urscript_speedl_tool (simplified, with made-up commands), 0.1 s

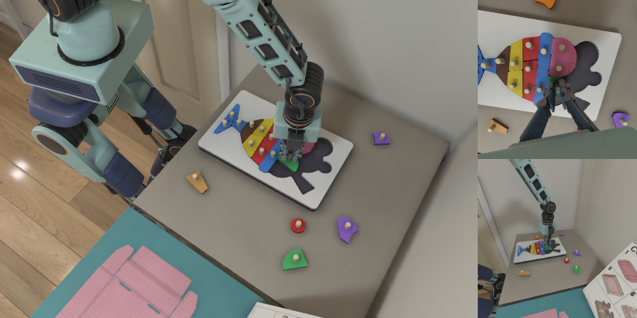R 126 834 520, 2 100 10, 99 -1 -15, 10. Base. Camera 1634, 0 86 52, 100 0 0

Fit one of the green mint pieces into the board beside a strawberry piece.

speedl(in_tool([0.005, 0.000, -0.053, 0.00, 0.00, 0.00]), a=5)
rq_move(255)
set_base([0.000, 0.000, 0.00])
